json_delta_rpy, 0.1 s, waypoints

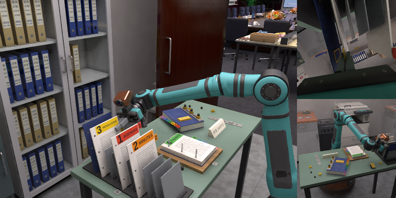R 596 514 164, -29 92 -25, -94 -23 25, 4. Base. Camera -248 1011 695, 72 -58 -38, -62 -78 0

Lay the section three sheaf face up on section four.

{"arm": {"position": {"x": 16.0, "y": -33.7, "z": 29.8}, "rotation": {"roll": 0.2, "pitch": -0.1, "yaw": 0.3}, "grip": 0.00}, "base": {"forward": 0.0, "left": 0.3, "turn_left": 0.0}}
